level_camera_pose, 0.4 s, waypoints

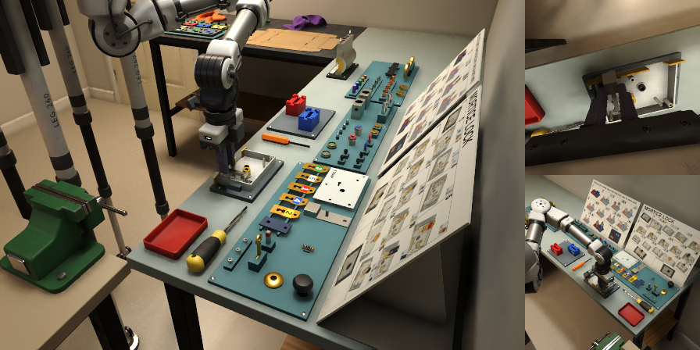R -89 483 760, 4 100 8, 44 -9 90, 19. Camera 529, -1 56 83, 100 2 0
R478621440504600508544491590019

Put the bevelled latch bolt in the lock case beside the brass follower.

R478621440501600501544499590000
